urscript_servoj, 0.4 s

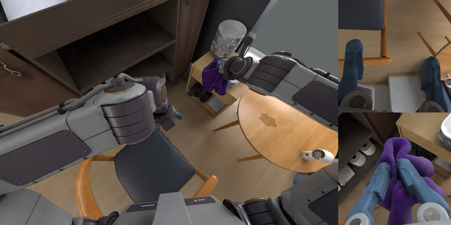R joints 147 31 37 98 42 3 157, 551 -254 893, 78 -7 -62, -9 -100 0, 6. L joints 144 9 70 96 53 -56 38, 319 -10 887, -7 -21 -97, 45 -88 16, 72. Torso joints 233. Base. Camera 216 -5 1250, 36 -3 -93, -9 -100 0
servoj([2.5582, 0.5437, 0.6378, 1.7027, 0.7409, 0.0608, 2.7418]) # right
rq_move(235) # right
servoj([2.5189, 0.1553, 1.2208, 1.6759, 0.9297, -0.9722, 0.6686]) # left
rq_move(0) # left
set_torso([0.233])
set_base([0.000, 0.000, 0.0000])

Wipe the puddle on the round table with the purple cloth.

servoj([2.5663, 0.6608, 0.5396, 1.6989, 0.7560, 0.1258, 2.7176]) # right
rq_move(237) # right
set_base([0.000, 0.000, -0.0001])
